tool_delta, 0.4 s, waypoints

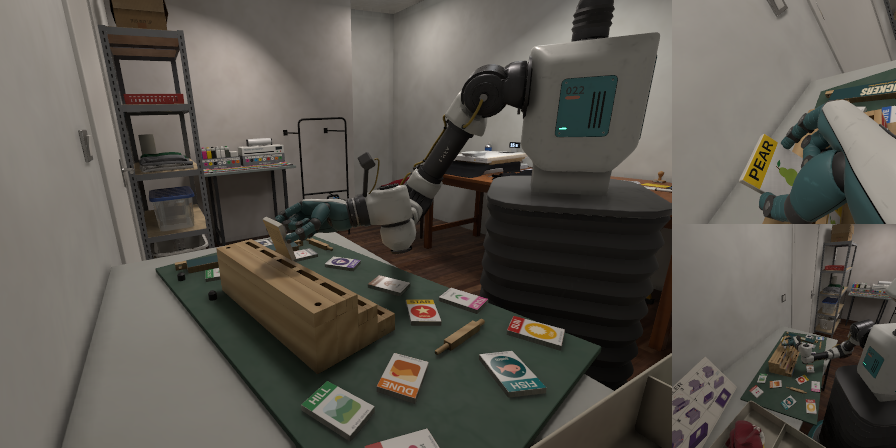R -111 201 635, -74 31 -59, -64 -9 76, 34, tips 15 13 124, 15 79 126, 6 45 63, -10 42 56, -22 42 51. Base. Camera 387, -1 29 96, 100 4 0

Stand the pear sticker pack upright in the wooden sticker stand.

R494500502500499500485t501515498i501485498m500500501r500500500l501499500
